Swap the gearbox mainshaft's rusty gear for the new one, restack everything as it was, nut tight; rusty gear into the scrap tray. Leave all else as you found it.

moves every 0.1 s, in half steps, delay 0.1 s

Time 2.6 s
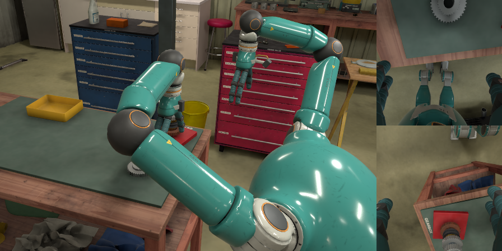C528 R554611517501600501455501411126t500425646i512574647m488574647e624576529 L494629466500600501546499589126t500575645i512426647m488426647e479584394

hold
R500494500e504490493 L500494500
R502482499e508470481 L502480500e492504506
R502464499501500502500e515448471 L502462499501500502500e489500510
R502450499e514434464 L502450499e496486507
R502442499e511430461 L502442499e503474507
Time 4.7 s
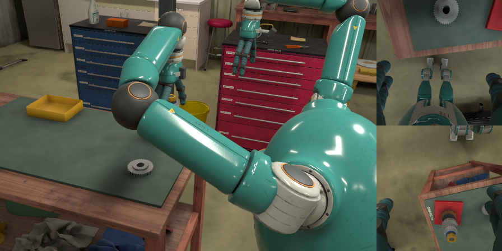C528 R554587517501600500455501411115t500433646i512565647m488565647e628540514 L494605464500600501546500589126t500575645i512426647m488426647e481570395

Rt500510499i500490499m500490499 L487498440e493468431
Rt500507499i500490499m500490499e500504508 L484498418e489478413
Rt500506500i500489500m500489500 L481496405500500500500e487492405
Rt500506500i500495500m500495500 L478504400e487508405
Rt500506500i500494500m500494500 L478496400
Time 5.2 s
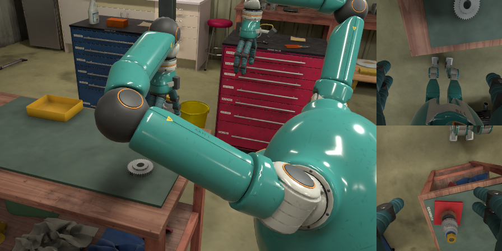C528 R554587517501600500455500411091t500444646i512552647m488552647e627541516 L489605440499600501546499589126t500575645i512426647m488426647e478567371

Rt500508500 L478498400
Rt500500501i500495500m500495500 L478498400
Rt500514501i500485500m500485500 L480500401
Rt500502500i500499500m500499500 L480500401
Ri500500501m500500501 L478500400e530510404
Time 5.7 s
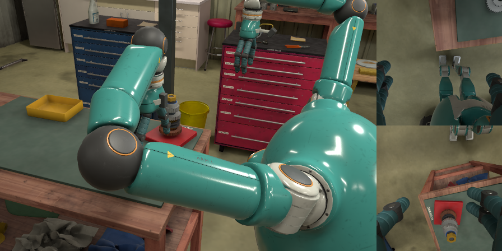C528 R554587517500600500455500411070t500454646i512542647m488542647e627541516 L484605415499600501546500589126t500575645i512426647m488426647e480571344

Rt500497499i500506500m500506500 L479498403e538508408
L480498401e543510413
L478498400e548512417
L478500400e555510420
L478502400
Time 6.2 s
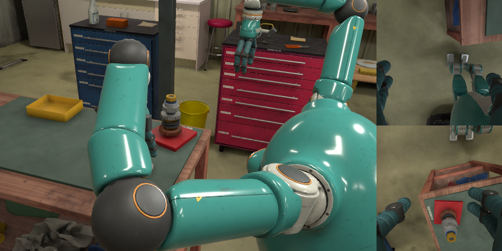C528 R554587517501600500455501411079t500451646i512548647m488548647e627541516 L478605388499600501546500589126t500575645i512426647m488426647e493573320

L477498402
L479498407
L483500416
L486500435
L492500457
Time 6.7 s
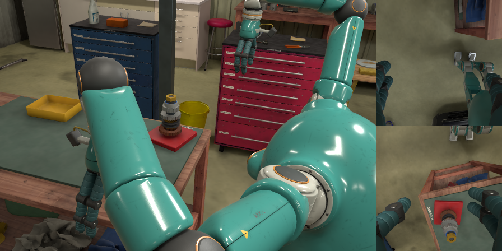C528 R554587517500600500455501411079t500451646i512548647m488548647e628541516 L473605363499600501546500589126t500575645i512426647m488426647e509576305

L495500478
hold
hold
hold
hold
R501500502500500502500
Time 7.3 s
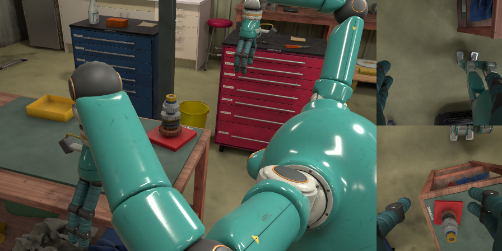C528 R554587517501600500455501411079t500451646i512548647m488548647e627541516 L472605361499600500546500589126t500575645i512426647m488426647e510576304

R505498505
R508498510497502503500
R511498515495504505500
R514500518494506507500e522516511
R516502520496506507500
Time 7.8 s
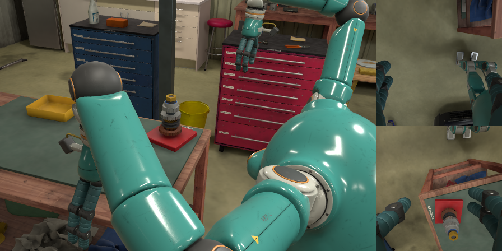C528 R556586520496600497452496412079t500451646i512548647m488548647e632544518 L472605362499600500546500589126t500575645i512426647m488426647e510576304

R515502522494506509500
R515506524492506508500
R515510524492506508500
R515512522489504510500
R512516521489502510500
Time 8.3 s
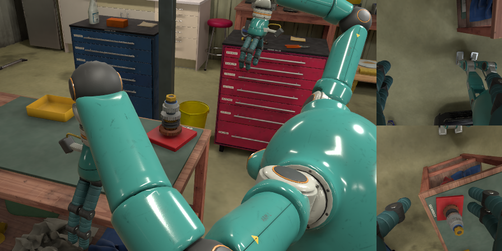C528 R560588526487599490448484416079t500451646i512548647m488548647e639553526 L472605361499600500546500589126t500575645i512426647m488426647e510576304

R506520520488500507500e514546536
R499524514488500507500e507550541
R493528511488498507500e499552541
R487528505488494506500e491550541
R480528497489492504500e480548543
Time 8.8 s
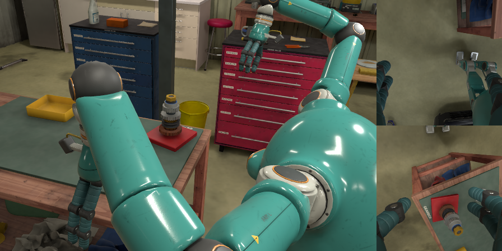C528 R559595530480595477452470417079t500451646i512548647m488548647e640567536 L472605361499600500546500589126t500575645i512426647m488426647e510576304

R474528490491490502500e472546541
R469528485494486501500e462540538
R464524479494484501500
R461520473496484499500e450526529
R462520469500482498500e442520528
